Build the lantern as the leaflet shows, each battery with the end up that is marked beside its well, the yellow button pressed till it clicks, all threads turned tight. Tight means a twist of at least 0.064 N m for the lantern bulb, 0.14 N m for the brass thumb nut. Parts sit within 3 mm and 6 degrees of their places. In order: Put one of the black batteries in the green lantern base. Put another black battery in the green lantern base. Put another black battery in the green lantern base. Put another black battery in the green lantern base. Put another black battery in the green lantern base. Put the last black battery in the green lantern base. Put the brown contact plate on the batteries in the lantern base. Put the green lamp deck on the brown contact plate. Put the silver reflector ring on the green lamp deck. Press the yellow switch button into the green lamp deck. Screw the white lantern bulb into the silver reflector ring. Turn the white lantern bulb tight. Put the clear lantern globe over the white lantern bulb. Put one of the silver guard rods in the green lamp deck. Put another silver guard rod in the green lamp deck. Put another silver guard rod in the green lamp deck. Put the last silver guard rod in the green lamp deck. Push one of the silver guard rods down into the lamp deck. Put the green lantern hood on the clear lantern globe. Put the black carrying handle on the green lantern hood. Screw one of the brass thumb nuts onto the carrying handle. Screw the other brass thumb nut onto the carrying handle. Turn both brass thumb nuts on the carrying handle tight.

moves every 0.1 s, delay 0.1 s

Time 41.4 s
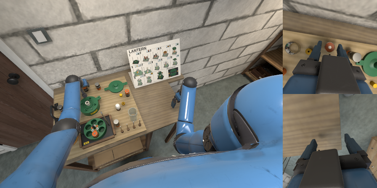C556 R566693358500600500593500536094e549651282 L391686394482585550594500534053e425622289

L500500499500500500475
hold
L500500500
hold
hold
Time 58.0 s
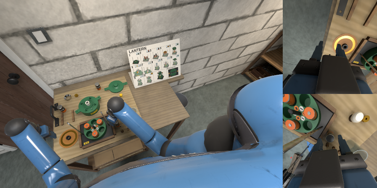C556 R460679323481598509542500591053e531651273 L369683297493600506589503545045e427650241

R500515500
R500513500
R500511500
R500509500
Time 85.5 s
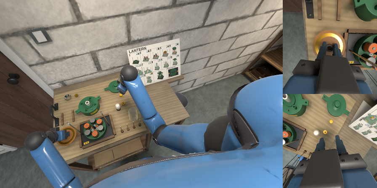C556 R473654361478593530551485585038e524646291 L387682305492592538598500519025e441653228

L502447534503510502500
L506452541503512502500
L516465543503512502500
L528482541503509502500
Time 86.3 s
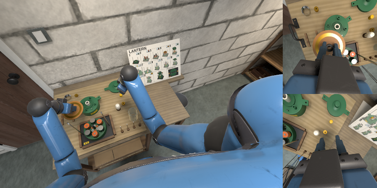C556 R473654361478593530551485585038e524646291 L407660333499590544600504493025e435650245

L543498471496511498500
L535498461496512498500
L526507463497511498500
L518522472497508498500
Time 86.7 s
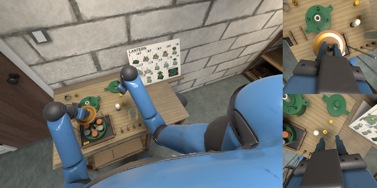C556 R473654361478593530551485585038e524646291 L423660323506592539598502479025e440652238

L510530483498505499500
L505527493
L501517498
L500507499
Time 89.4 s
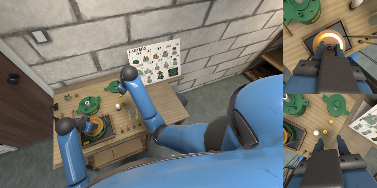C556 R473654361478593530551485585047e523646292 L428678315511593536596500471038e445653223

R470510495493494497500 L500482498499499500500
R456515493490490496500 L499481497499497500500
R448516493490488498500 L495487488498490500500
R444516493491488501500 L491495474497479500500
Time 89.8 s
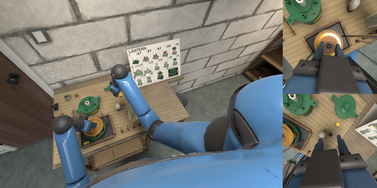C556 R460658360480596519542491590047e516642296 L428671314510593536596500473038e444653225

R442516493493487505500 L485503463497472500500
R442514493495486508500 L477509459498470501500
R442514494498487510500 L466516464499476501500
R442515496501489512500 L453523476501487501500
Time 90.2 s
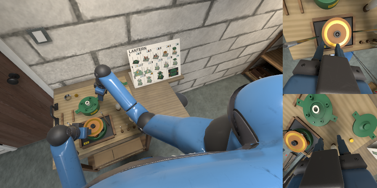C556 R435666357473596503523504597047e505634302 L421672300496594533599500511038e448652213

R446516497503491513500 L444526488501496501500
R454514498505493514500 L440523496500501501500
R466511499505495512500 L438514501496498499500
R480509499504497508500 L437502505490490496500
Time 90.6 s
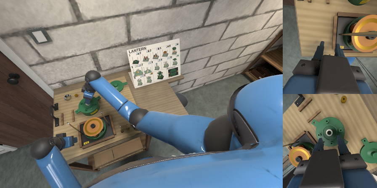C556 R412672355456590501509503600047e498629303 L399682293492594533598500522038e452652215

R490506500 L443493508486484495500
L452490509485481496500
L466494508487483498500
L480503505492489499500
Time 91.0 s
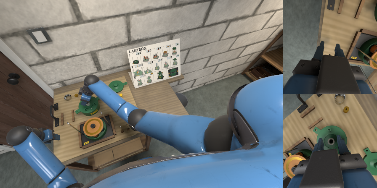C556 R406675355451587503506500600047e497628302 L374681295494599515591499542038e432651236

L491507502496495500500
R501499499 L498504500
hold
L500500500
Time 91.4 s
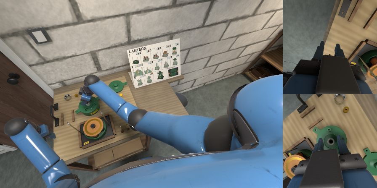C556 R406675355450587503506500600047e497629302 L369683297494600506586502552038e427650241

hold
hold
R500506500
R500513501
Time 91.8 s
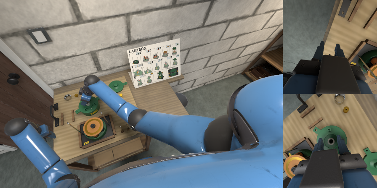C556 R406675355450587503506500600047e497629302 L369683297494600506586502551038e427650241

R501514500
R500511500
R500510500
R500508500
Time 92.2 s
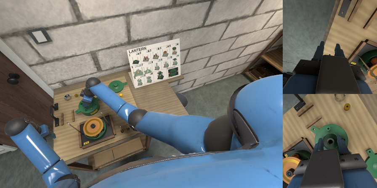C556 R406681355450587503506500600047e497629302 L368683297494600506586502551038e427650241

hold
hold
hold
R500500500500500501472
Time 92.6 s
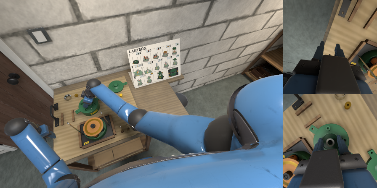C556 R406683355450587503506500600047e497629302 L368683297494600506586502551038e427650241

hold
hold
hold
hold
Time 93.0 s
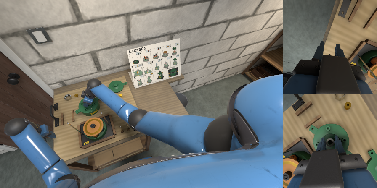C556 R406683355449586503506500600026e497629302 L368683297494600506586502551038e427650241

hold
R502493499501500500500
R504480498
R506464495501501502490
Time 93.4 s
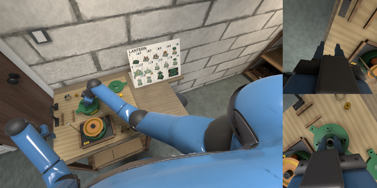C556 R407681355450586503506500600026e498629302 L369683297494600506586502551038e427650241

R511451490501502503500
R514444483501505503500
R514444475501509501500
R515451466500512500500
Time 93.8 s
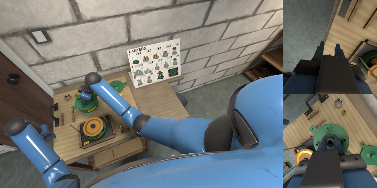C556 R412657348447584509514498599026e502635296 L368683297494600506586502551038e427650241

R516457458499512499500
R518464452498511498500
R519468450498511498500
R519475453498510499500
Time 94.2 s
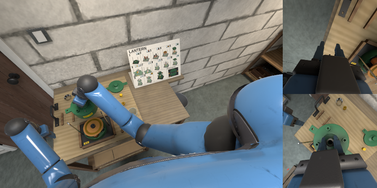C556 R419642331451585516530499596026e504639289 L369683297494600506586502551038e427650241

R516482459499508499500
R512491470499506499500
R507501482499503499500
R503505491499501499500
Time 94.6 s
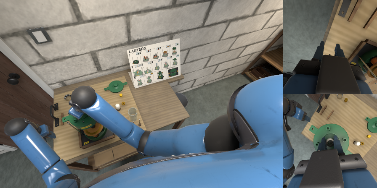C556 R425635316454586521540500592026e504641281 L368683297494600506586502551038e427650241

R501503496
hold
hold
hold
R500503500500501501500
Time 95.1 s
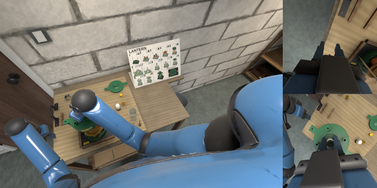C556 R426637314454587520540500591026e505642280 L368683297494600506586502551038e427650241

R500508501
R500508501
R500506500
R501505500
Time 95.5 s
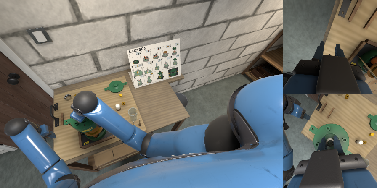C556 R426640314454586521541500591026e507643279 L369683297494600506586502551038e427650241

R501505499
R500503499
hold
hold
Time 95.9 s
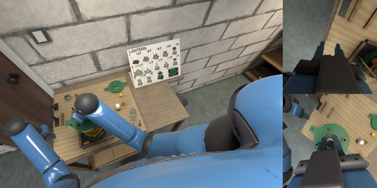C556 R426642314454586521541500591026e508644278 L368683297494600506586502551038e427650241

hold
R501510500
R501522500
R501528500
R500529500
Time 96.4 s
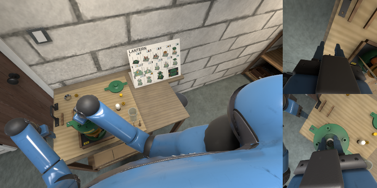C556 R426649314454586521541500591026e513646277 L369683297494600506586502551038e427650241

R500530500
R501531500
R501531500
R500529499
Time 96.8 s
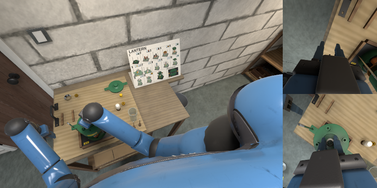C556 R426661314454586521541500591026e518648275 L368683297494600506586502551038e427650241

R501522499
R501514500
R501506500
R500501500
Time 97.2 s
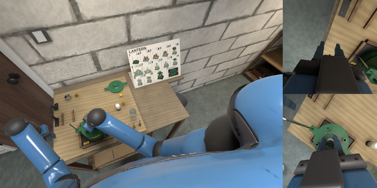C556 R426671314454586521541500591026e522649273 L368683297494600506586502551038e427650241

hold
hold
R500500499501500500513 L500500500500500500526
hold
R500500500500500500500 L500499500
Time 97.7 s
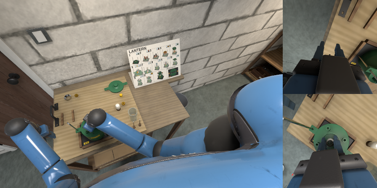C556 R426671314454586521541500591026e522649273 L368683297494600506586502551038e427650241

hold
R500500500
hold
R501498500 L500498502
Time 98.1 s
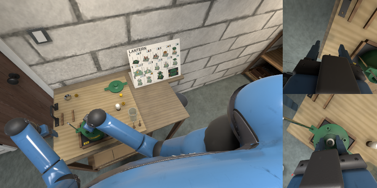C556 R426672314454586521541500591039e522649273 L368683297494600506586502551064e427650241

R500492500 L500492510502500500500
R500485500 L499485521504501501500
R500479500 L497481538506503503500
R501476501 L496482553509505503500
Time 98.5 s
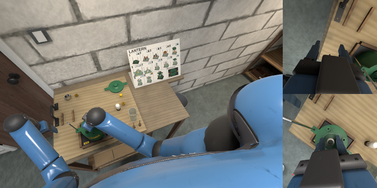C556 R426666314454586521541500591039e520649274 L368677307492599512587501550064e424648246

R503472506499501499500 L496488562511507503500
R507470513498503498500 L497494565512508504500
R515476525497506497500 L496496566512508504500
R523485537496510495500 L495496566511509503500
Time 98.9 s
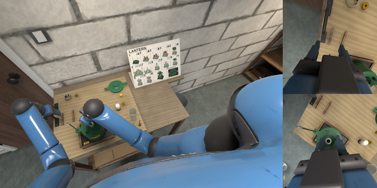C556 R430654320457588521546501589039e515646278 L366674335489595529592499540064e419643258

R530495545495514494500 L494496566511509504500
R536503547496518494500 L493498565511508504500
R542504545497518495500 L492504562511508504500
R545502541498516496500 L493512557510507504500
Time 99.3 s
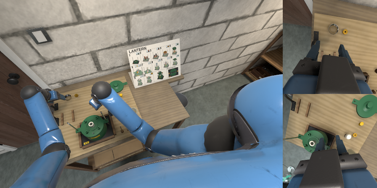C556 R443653338468592524563502577039e514645284 L363673360489590542596498529064e415636268

R546498538500513498500 L495523543507505503500
R547496535501511499500 L497531527505503502500
R543496531501509499500 L498530513
R536498525501507499500 L499522504502501501500
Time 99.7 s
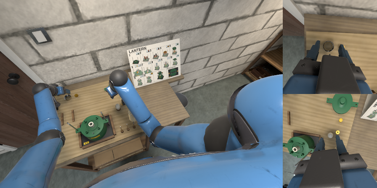C556 R463653354475593528577501564039e520645289 L362684376489586551598499522064e410627278

R525502518501505500500 L500512499
R515504511501504500500 L500504498
R507503505
hold
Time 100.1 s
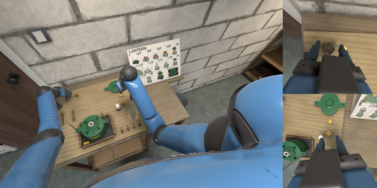C556 R473654361478593530581501558039e524646291 L361689377489585552598500521064e410625280

R500500500
hold
L500501500
L500508499
L500514499
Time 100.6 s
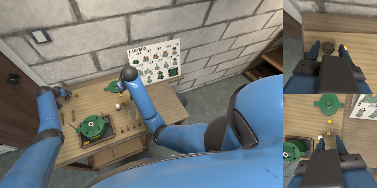C556 R473654362478593531581500558039e524646291 L361689377489585552598500521064e410625279

L500515499
L500511500
L500505500
L500501500
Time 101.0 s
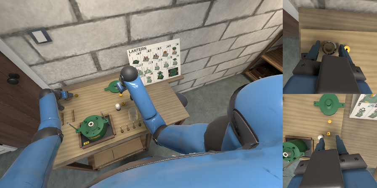C556 R473654361478593531581500558039e524646291 L361695377489585552598500521064e409624281

hold
hold
L500500499500500500476
hold
hold
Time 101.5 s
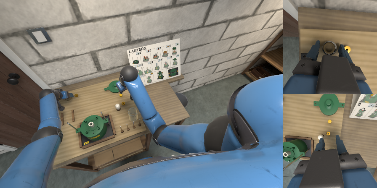C556 R473654362478593531581500558039e524646291 L361695376489585552598500521062e409624281

hold
hold
hold
L501497500
L501487500500500500490
